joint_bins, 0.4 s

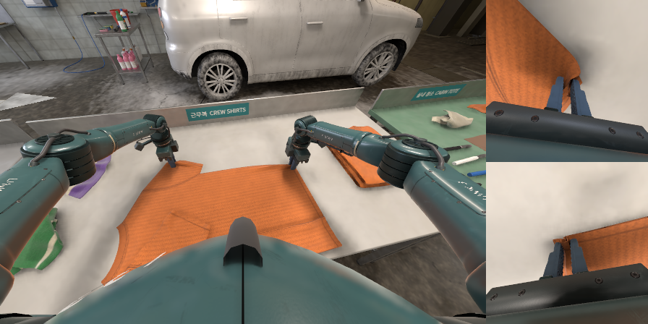R joints 71 22 -92 48 -98 71 -74, 590 -216 835, 1 0 -100, -98 -19 -1, 13. L joints 73 25 -100 36 -85 68 -68, 603 308 835, 0 0 -100, 98 19 0, 14. Torso joints 465. Base. Head 0 48. Camera 107 0 1391, 67 0 -74, 0 -100 0

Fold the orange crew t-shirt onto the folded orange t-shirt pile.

128 128 128 129 128 128 128 15 128 128 127 130 127 128 130 16 128 128 128 128 128 128
